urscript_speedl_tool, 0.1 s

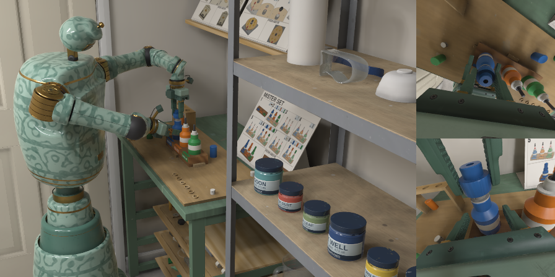R -134 786 2225, 78 34 52, 56 0 -83, 74. L -133 709 2223, 0 100 0, 62 0 -79, 38. Base. Camera 873, 0 35 94, 100 0 0

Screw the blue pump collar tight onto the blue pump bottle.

speedl(in_tool([0.000, 0.000, 0.000, 0.00, 0.00, 0.00]), a=5) # right
rq_move(84) # right
speedl(in_tool([0.003, 0.002, 0.016, 0.00, 0.00, 0.00]), a=5) # left
rq_move(185) # left
set_base([0.000, 0.000, 0.00])
